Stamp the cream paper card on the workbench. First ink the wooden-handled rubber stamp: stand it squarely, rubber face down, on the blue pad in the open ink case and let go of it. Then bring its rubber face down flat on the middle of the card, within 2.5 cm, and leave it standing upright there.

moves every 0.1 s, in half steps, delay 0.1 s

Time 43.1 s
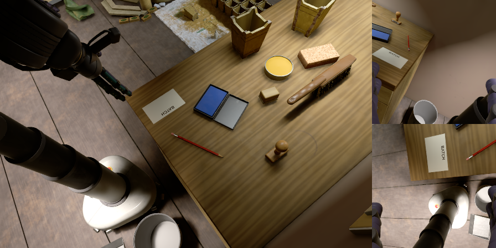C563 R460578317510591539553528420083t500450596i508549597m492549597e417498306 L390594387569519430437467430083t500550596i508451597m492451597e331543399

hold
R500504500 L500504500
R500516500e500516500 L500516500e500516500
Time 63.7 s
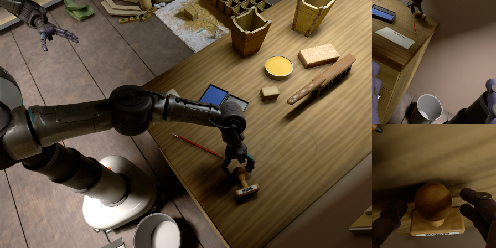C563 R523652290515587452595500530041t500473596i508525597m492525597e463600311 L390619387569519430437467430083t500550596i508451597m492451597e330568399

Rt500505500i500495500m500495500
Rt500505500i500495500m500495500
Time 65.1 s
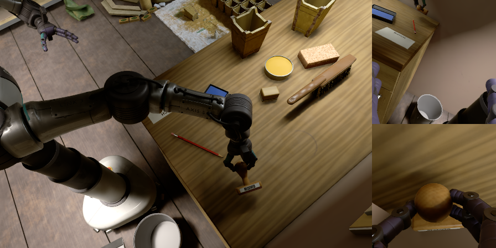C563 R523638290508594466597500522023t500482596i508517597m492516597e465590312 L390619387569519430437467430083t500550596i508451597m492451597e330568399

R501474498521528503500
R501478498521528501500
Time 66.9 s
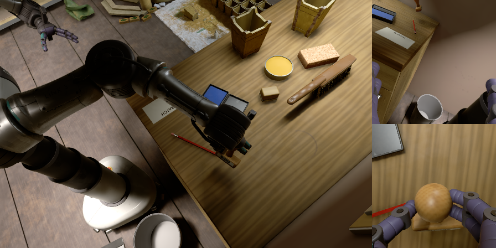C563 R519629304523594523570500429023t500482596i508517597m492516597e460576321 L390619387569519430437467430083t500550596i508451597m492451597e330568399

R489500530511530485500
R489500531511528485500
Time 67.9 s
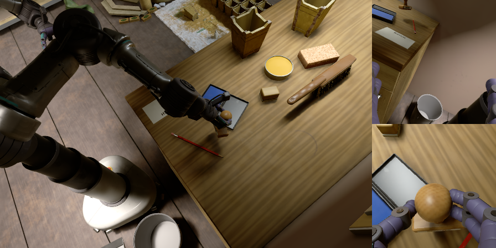C563 R513630323562578513519500402023t500482596i508517597m492516597e439575341 L390619387569519430437467430083t500550596i508451597m492451597e330568399

R489502538500530484500
R487504538500532484500e470484511
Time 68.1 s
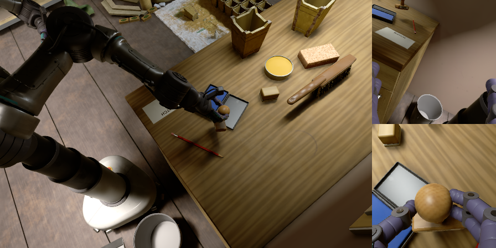C563 R512630327568573505508500400023t500482596i508517597m492516597e434576343 L390619387569519430437467430083t500550596i508451597m492451597e330568399

R487504540500532484500
R489504540498530484500
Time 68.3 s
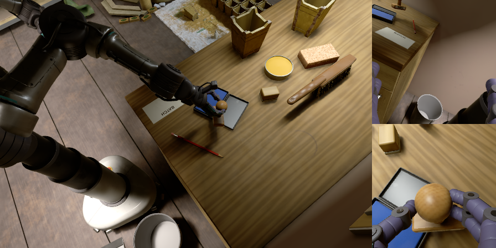C563 R511630331572569496495500400023t500482596i508517597m492516597e432573344 L390619387569519430437467430083t500550596i508451597m492451597e330568399

R489504540498530482500
R490500542498530482500
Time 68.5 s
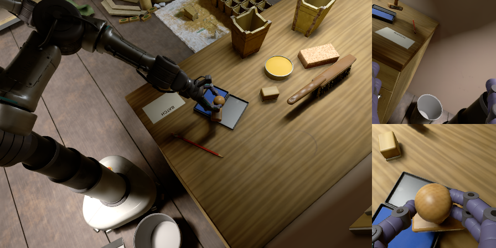C563 R509631335576564488484500401023t500482596i508517597m492516597e433569343 L390619387569519430437467430083t500550596i508451597m492451597e330568399

R490498544496532483500e533484482
R490502542494532485500
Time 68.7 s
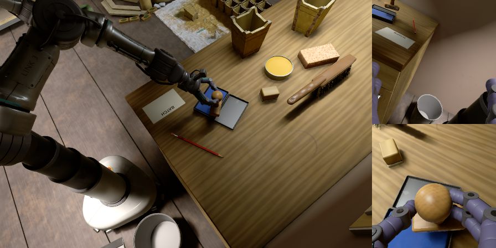C563 R508631340578559478472501404023t500482596i508516597m492516597e437567341 L390619387569519430437467430083t500550596i508451597m492451597e330568399

R490504535495530489500
R491504531496528493500
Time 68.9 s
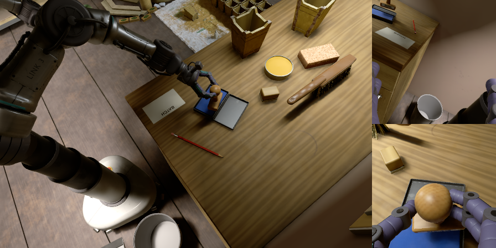C563 R507631345578554468461501408023t500482596i508516597m492516597e439570340 L390619387569519430437467430083t500550596i508451597m492451597e330568399

R492504525497522497500
R494502518500516500500
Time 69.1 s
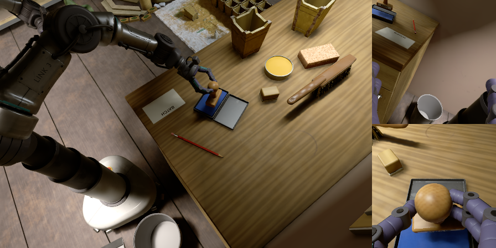C563 R506632348575552459452501412023t500482596i508516597m492516597e440574340 L390619387569519430437467430083t500550596i508451597m492451597e330568399

hold
R500500500500502500500
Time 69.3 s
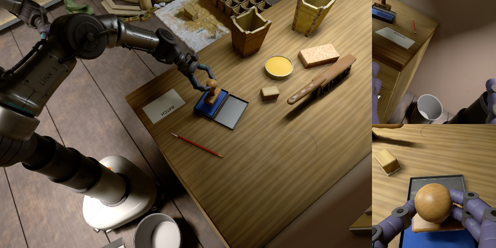C563 R506632350573552456448501415023t500482596i508516597m492516597e441576340 L390619387569519430437467430083t500550596i508451597m492451597e330568399

hold
hold
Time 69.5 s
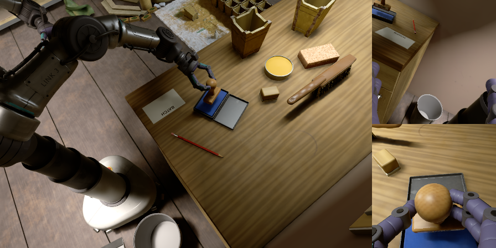C563 R506632350573552455447501415023t500482596i508516597m492516597e441576340 L390619387569519430437467430083t500550596i508451597m492451597e330568399

R500508500502500501500
R500518500505500505500
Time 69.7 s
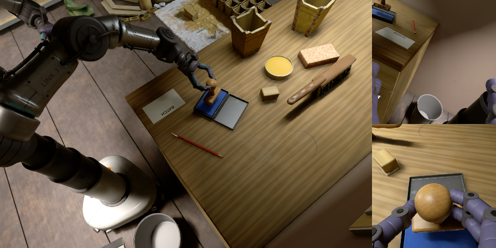C563 R506633350572553456447501415023t500482596i508516597m492516597e441576339 L390619387569519430437467430083t500550596i508451597m492451597e330568399

R500522498508500506500
R498522499507500504500
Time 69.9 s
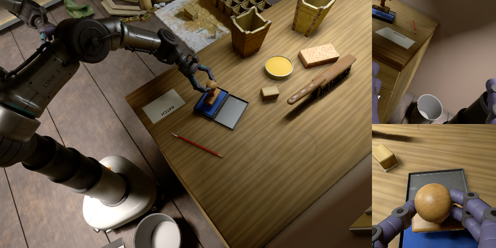C563 R506635350571556457447502415023t500482596i508516597m492516597e442577339 L390619387569519430437467430083t500550596i508451597m492451597e330568399

R498518500505500503500
R500514500
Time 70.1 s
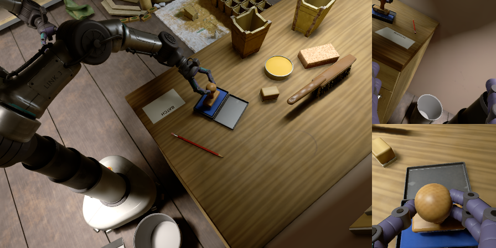C563 R505638350570558458447503415023t500482596i508516597m492516597e443578339 L390619387569519430437467430083t500550596i508451597m492451597e330568399

hold
hold
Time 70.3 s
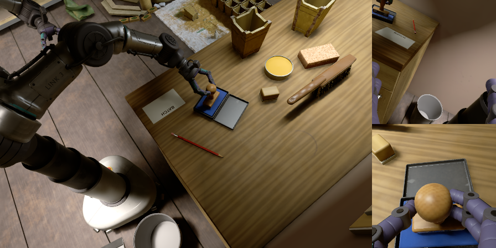C563 R506638350570558458447503415023t500482596i508517597m492516597e443579339 L390619387569519430437467430083t500550596i508451597m492451597e330568399

hold
Rt500515495i500488496m500489496
Rt500505499i500496499m500496499
Rt500499500i500501500m500501500
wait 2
Rt500499500i500501500m500501500
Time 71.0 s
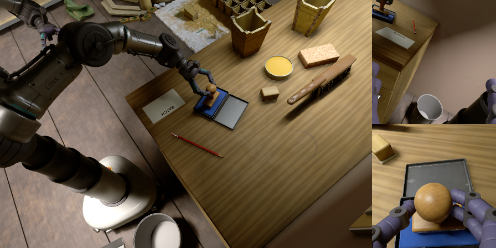C563 R506638350570558458447503415027t500480596i508518597m492518597e443579339 L390619387569519430437467430083t500550596i508451597m492451597e330568399

Rt500497500i500503500m500503500
Rt500493500i500508500m500508500
Rt500489500i500510500m500510500
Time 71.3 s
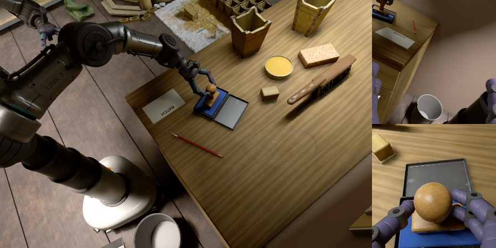C563 R506639350570558458447503415032t500477596i508521597m492520597e443579339 L390619387569519430437467430083t500550596i508451597m492451597e330568399

Rt500489500i500511500m500512500
Rt500492500i500509500m500510500
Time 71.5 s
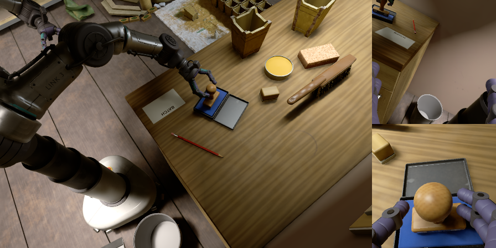C563 R506639350570558458447503415046t500470596i508528597m492527597e443579339 L390619387569519430437467430083t500550596i508451597m492451597e330568399

Rt500496500m500506500
hold
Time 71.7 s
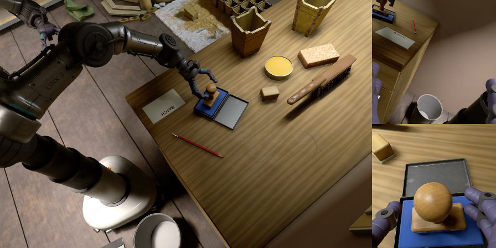C563 R506639350570558458447503415055t500466596i508533597m492532597e443579339 L390619387569519430437467430083t500550596i508451597m492451597e330568399

hold
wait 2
R500498498501484504500t500505500i500497500m500497500
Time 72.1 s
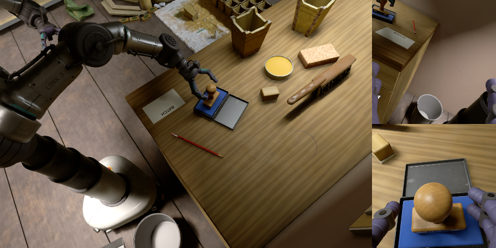C563 R506639350570558458447503415056t500466596i508533597m492533597e443579339 L390619387569519430437467430083t500550596i508451597m492451597e330568399

R499498496500470508500t500506500i500496500m500495500
R499496496500464508500i500495500
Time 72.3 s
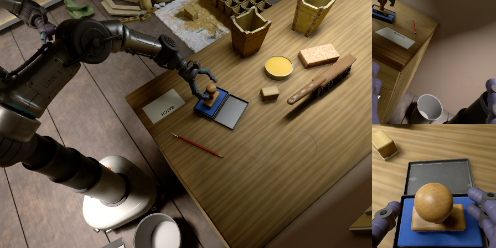C563 R506638349573560467457502410050t500469596i508531597m492531597e442575339 L390619387569519430437467430083t500550596i508451597m492451597e330568399

R500496498500464510500i500495500m500495500
R500498498500464510500i500495500m500495500
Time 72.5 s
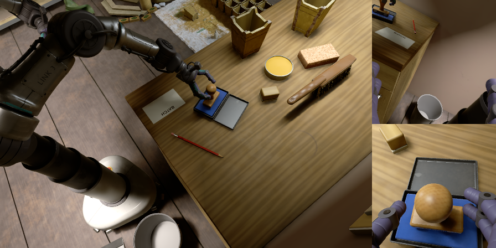C563 R506638349574563477470501405045t500471596i508528597m492528597e440571339 L390619387569519430437467430083t500550596i508451597m492451597e330568399

R501498496500464508500t500501500i500495500m500495500e474488510
R501498496502464508500t500503500i500495500m500495500
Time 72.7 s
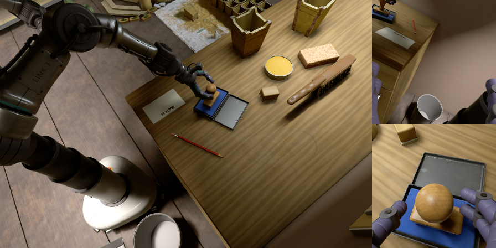C563 R506638349575565487484500401042t500472596i508526597m492525597e438570341 L390619387569519430437467430083t500550596i508451597m492451597e330568399

R500496498502468508500t500505500i500495500m500495500
R498498499499482506500t500505500i500495500m500495500
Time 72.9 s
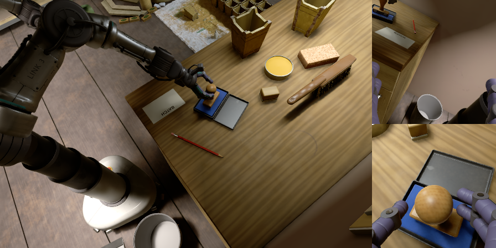C563 R506638349574567497496500400037t500474596i508523597m492522597e433572343 L390619387569519430437467430083t500550596i508451597m492451597e330568399

R498500500t500505500i500495500m500495500
Rt500505500i500495500m500495500
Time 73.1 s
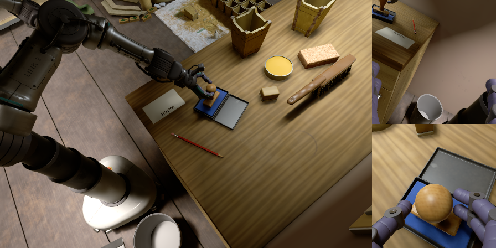C563 R505638349573568499499500400032t500477596i508520597m492520597e433572343 L390619387569519430437467430083t500550596i508451597m492451597e330568399

Rt500505500i500495500m500494500
Rt500505500i500494500m500495500
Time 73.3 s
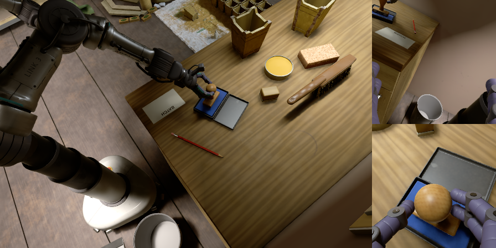C563 R506638349573568499499500400026t500479596i508517597m492517597e433572343 L390619387569519430437467430083t500550596i508451597m492451597e330568399

Rt500501500i500499500m500499500
R500496500t500508498i500494498m500494498
R498482499t500516495i500489496m500488496
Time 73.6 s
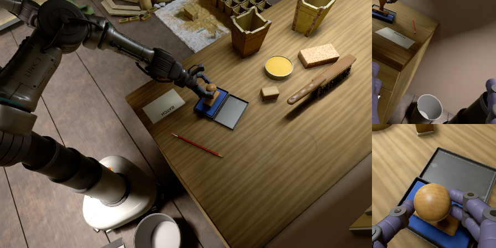C563 R505638349573568499499500400026t500479596i508517597m492517597e433571343 L390619387569519430437467430083t500550596i508451597m492451597e330568399

R491468498500502500500t500521491i500485494m500484494
R465462500500510500500
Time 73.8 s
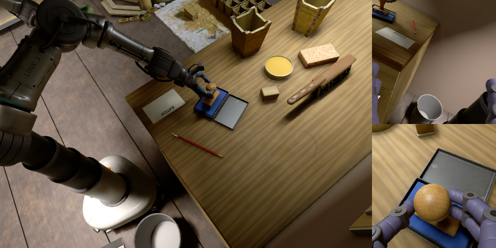C563 R505635349573568499498500400024t500481596i508516597m492516597e433568342 L390619387569519430437467430083t500550596i508451597m492451597e330568399

R436464499502518500500i500484494m500484494
R413480498502524500500e467444492
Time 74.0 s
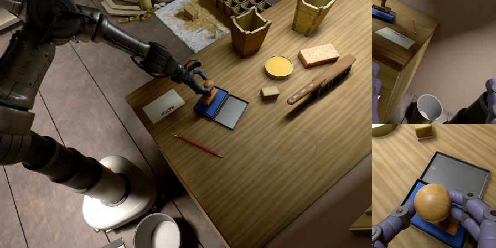C563 R500631349573568495493500400023t500482596i508516597m492516597e429561342 L391619387569519430437467430083t500550596i508451597m492451597e330568399

R401496499502530500500t500519492e479454489
R402506501501532498500e484470492
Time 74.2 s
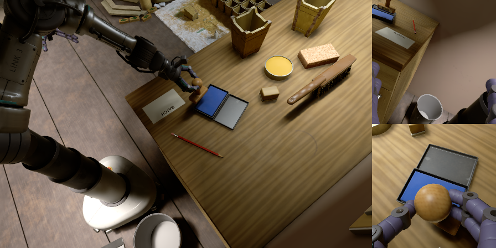C563 R490630349572568488483501401023t500482596i508516597m492516597e426556340 L390619387569519430437467430083t500550596i508451597m492451597e330568399

R405514500501530498500e491486496
R418520501502524500500e500498498
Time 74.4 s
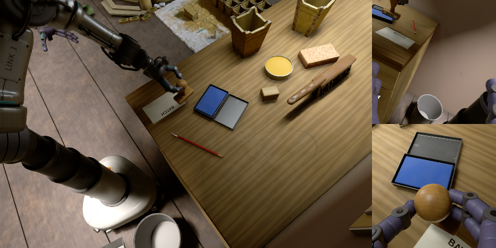C563 R479631349571567480471502404023t500482596i508516597m492516597e425554340 L390619387569519430437467430083t500550596i508451597m492451597e331568399

R436522501502518500500e504508501
R461524499500510500500e507514504
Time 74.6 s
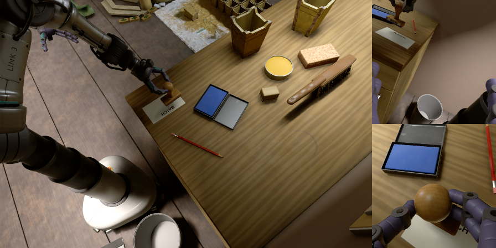C563 R470633349569567475464503407023t500482596i508516597m492516597e425555340 L390619387569519430437467430083t500550596i508451597m492451597e330568399

R479522499500504500500e508516506
R492514500
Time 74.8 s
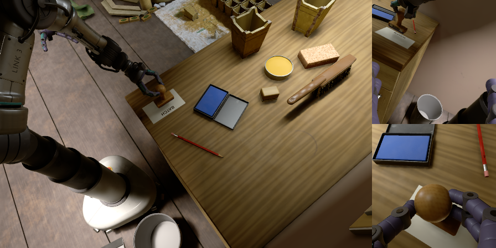C563 R467636349569567473461503408023t500482596i508516597m492516597e426556341 L390619387569519430437467430083t500550596i508451597m492451597e330568399

hold
R500500498
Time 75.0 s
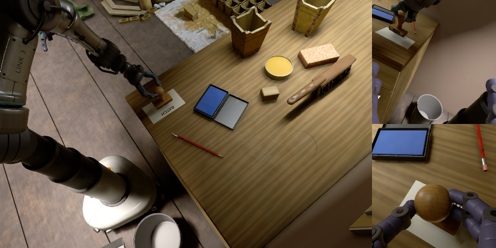C563 R466637349569567472460503408023t500482596i508516597m492516597e426557341 L390619387569519430437467430083t500550596i508451597m492451597e330568399

hold
R500500500
R500506500
